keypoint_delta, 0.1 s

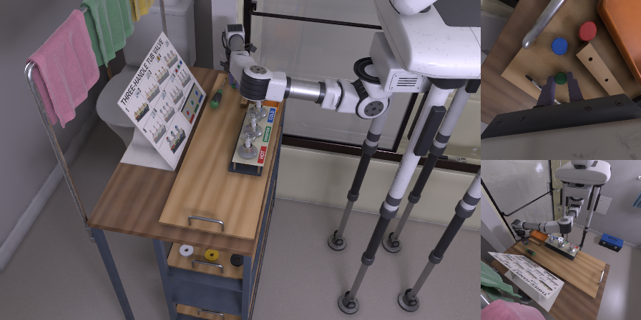R -6 1065 1450, 0 100 0, 74 0 -67, 23. Camera 1096, 1 72 69, 100 -2 0

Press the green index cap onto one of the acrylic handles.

R500494500517500484483500516
